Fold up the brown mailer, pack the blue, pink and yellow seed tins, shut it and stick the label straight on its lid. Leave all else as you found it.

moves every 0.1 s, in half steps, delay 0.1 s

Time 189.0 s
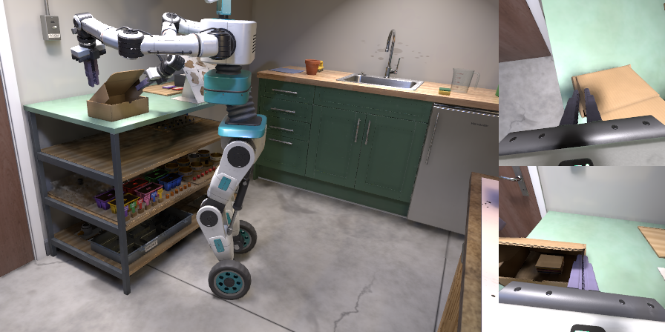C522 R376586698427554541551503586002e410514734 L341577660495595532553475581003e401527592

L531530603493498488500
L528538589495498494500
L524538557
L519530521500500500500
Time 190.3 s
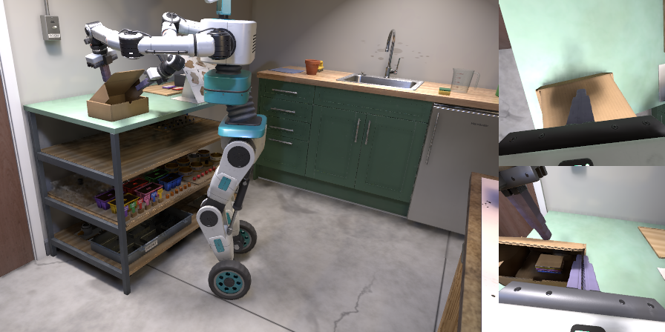C522 R377587698427554541550503586014e410514734 L349586684506596528550472582000e397530611

hold
R516490491494500489500e506470501
R545472476485500474500e513440510
R566466490486490455500e522422551
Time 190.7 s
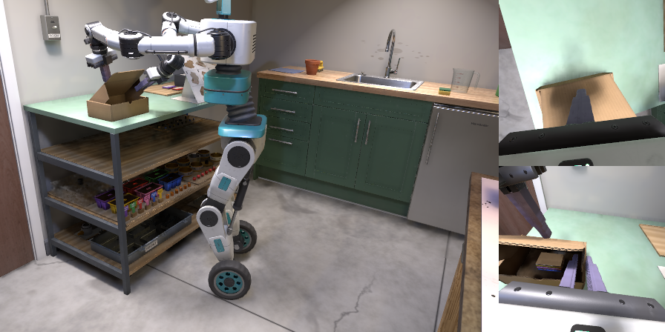C522 R378586697429558540550503586020e410511735 L349586683506596528550472582000e397530611

R574478537493474438500e528438619
R564486547506452435490 L502506499
R543486517523426445500 L506514498
R530484487533410454480 L511520494
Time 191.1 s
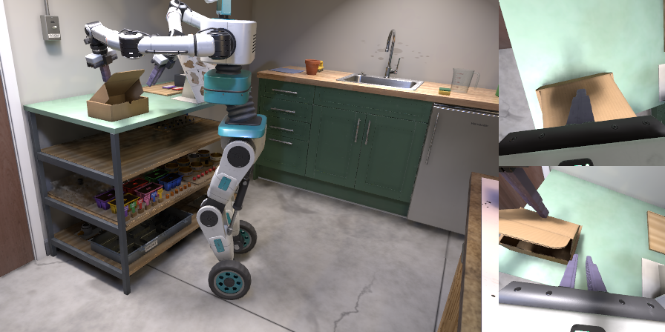C522 R392581702451584526531489594020e415499754 L349586683506596528550473582000e397530611

R524482479537406459500 L510524493
R519488478536404462500 L508524494
R508500468533402467500 L505524496
R502508460533398470500 L503524498
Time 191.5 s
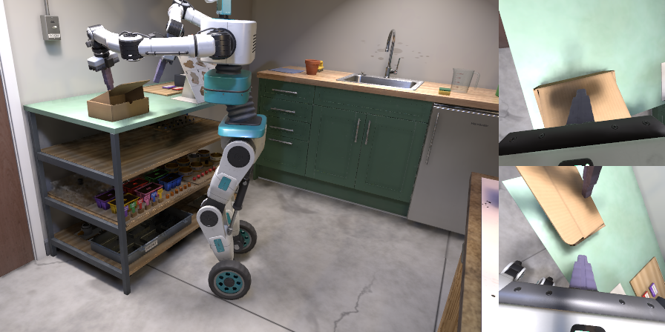C522 R398577698464591519458465584000e417497757 L351589682506596529550473582000e398532608

R500508460534396472500 L502524499
R493510458533396474500e490506464 L500522500
R485518454533396477500e489510456 L497520500
R477522450533396480500e488514451 L497516500
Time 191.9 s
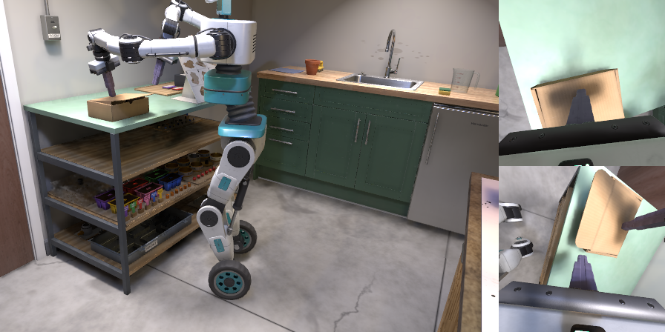C522 R398579689469594517408466520000e415499751 L352593682506596528550473582000e398534607

R474524447533396480500
R475526451529404483500 L498508501
R478530459523422487500
R480532465520434490500
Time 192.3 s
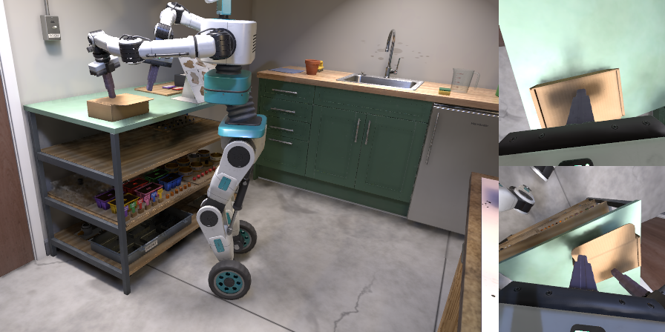C522 R393584678470594517418484445000e412503740 L352594682506596528550472582000e398535608

R482532466520438490500
R485526474514452492500
hold
R496502498500494500500
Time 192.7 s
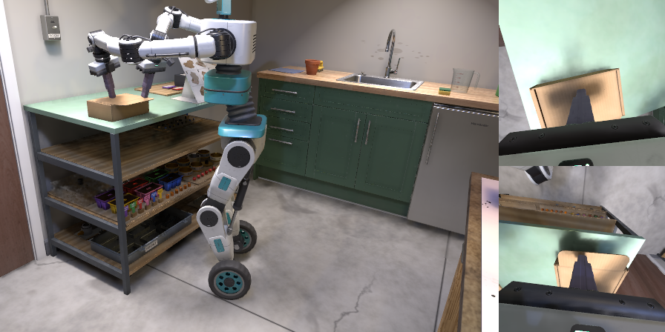C522 R390591671470594517450500414000e411507732 L352594682506596528550473582000e398535608

hold
hold
R500518500 L499508498500498500500
R502536499 L500508497
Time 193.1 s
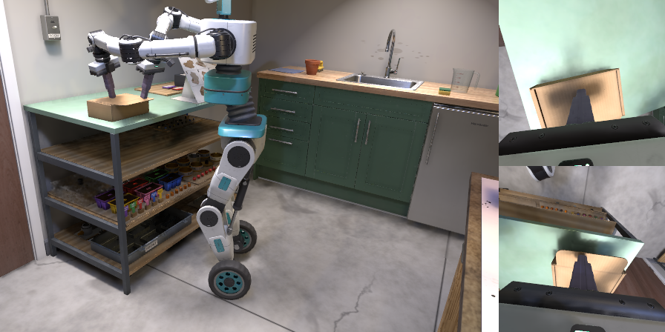C522 R389591671470594516452500412000e411507732 L352594682506596528550473582000e398535608

R502538499 L500506497
R498530501
R492530503 L500506497
R488532507
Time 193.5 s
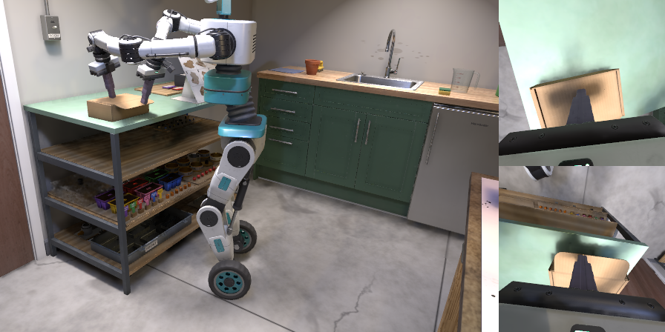C522 R389597671469594516452499412000e410511731 L352594682506596528550473582000e398535607

R482530509 L500506497
R479526511
R477522513 L500504497
R480516510
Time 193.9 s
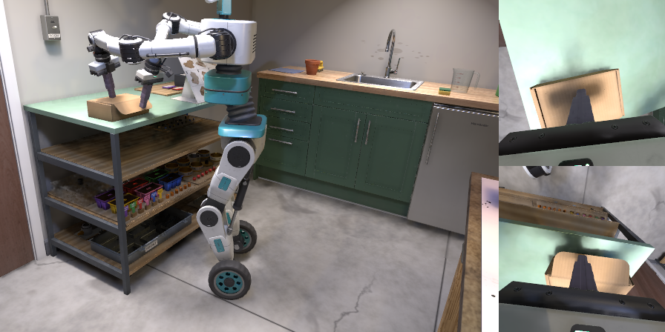C522 R387602672470594516452499412000e410514732 L352594682505596529550473582000e398535607

R508508494499500496500
R540498477497500492500
R563478464493498488500
R565460463492498486500 L500502500
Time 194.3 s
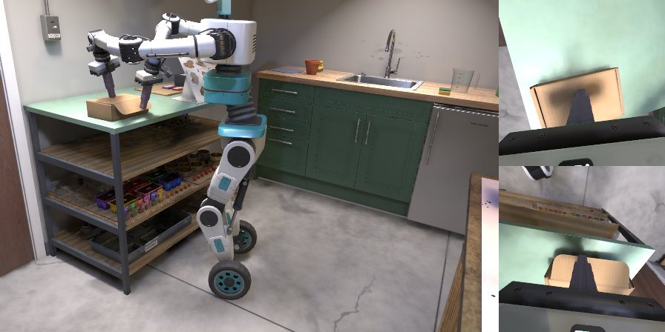C522 R389603670472595515452500412000e410514731 L351594682506596528550473582000e398535607

R539468478494500489500 L497488502
R512488493 L489474506
L473460521505500506500
L460462530508500514500
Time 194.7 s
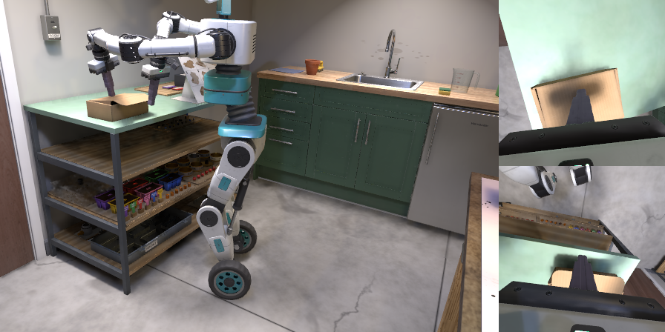C522 R398597665479597511453500412000e410512730 L350591682506596528550473582000e398533608

L460490530507500512500
L468518524504500509500
L481520515502500506500
hold
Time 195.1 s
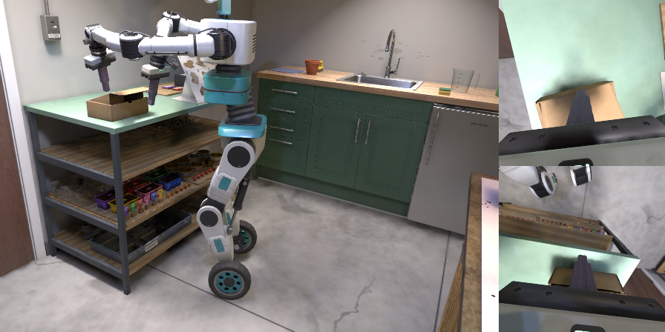C522 R398597666479597511452500412000e410512731 L343589688499595532552473581000e397532613

hold
hold
R489460509489498483500 L499508498500498500500
R478426514480498465500 L496514498
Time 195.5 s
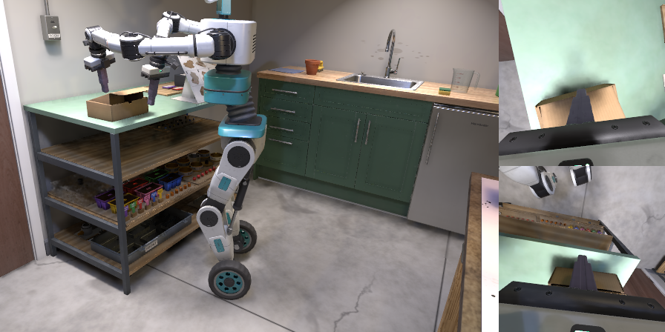C522 R398597666479597511452500412000e410512731 L342590688497594533552473581000e397532614

R474442515483498468500 L496526501500498500500
R480482510490498480500 L498534501
R485500507 L500524497
R488502507
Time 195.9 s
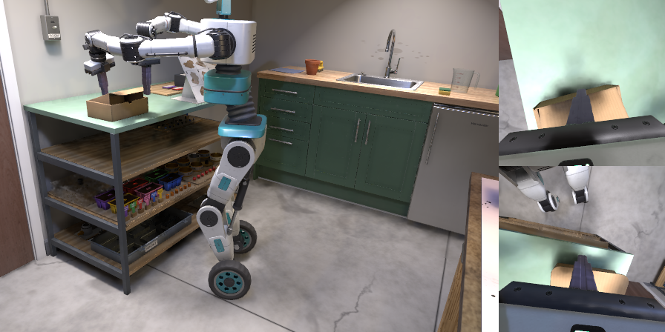C522 R394586668499600500454500411000e410513741 L341594688497594533551473582000e397534614

R481508512
R473514513
R465518517
R460520520
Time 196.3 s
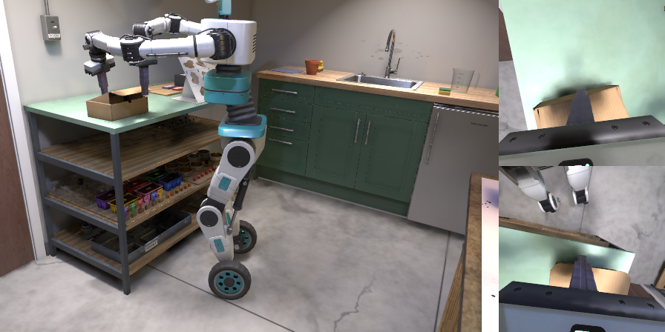C522 R391588670500600500454500411000e409515743 L341594689496594534551473582000e397535614

R457522523
R457522523
R462520519
R468518517
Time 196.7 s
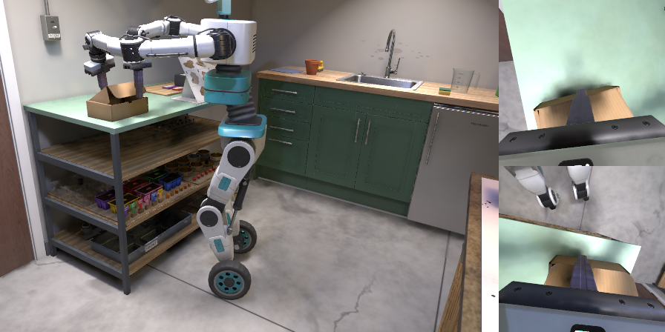C522 R383592674500600500454500411000e409518744 L341594689496594534551473582000e397535613

R479518511
R491520504
R498516501
hold
